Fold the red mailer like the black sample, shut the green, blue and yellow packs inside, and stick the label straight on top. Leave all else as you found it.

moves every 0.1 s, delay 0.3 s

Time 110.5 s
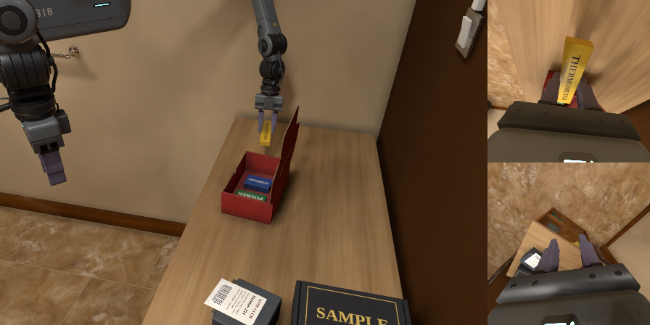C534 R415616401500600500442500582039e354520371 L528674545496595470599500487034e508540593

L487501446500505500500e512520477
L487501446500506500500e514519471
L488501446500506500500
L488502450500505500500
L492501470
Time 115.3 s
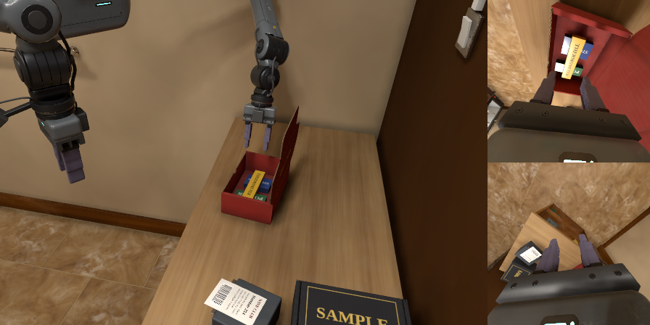C534 R424616404500600500435500576039e366520368 L517663508493595470598500478049e510553588

B499499500
B500500503
B500501506
B500500507
B500500508
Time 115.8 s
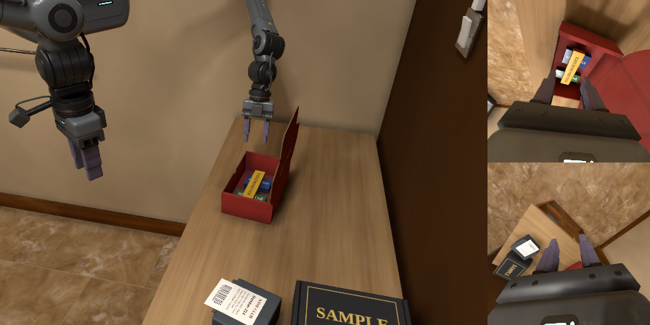C534 R429616406500600500431500572039e374520367 L517663515495595470599500484049e505553595

B500500510
B500500511
B500500512
B500500513
B500500514
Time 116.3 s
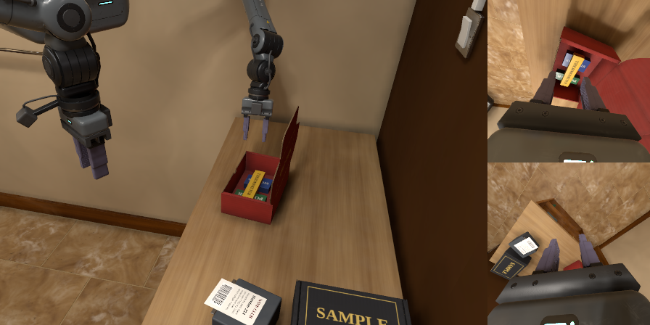C534 R432616407500600500429500570039e378520366 L517663518496595470599500486049e503553598

B500500515
B500500516
B500500516
B500500516
B501500517
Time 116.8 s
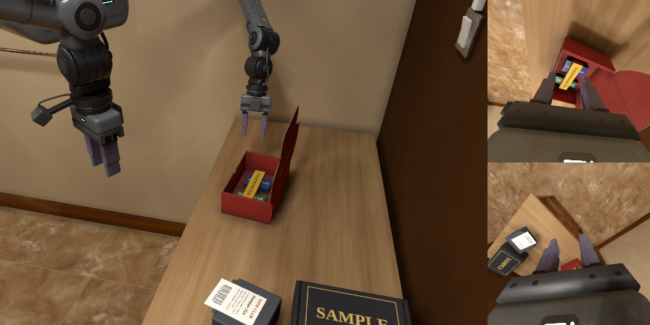C534 R437616409500600500425500566039e385520366 L516663525497595469600500492049e498553603

B501500518
B500500518
B500501517
B500501517
B500500517
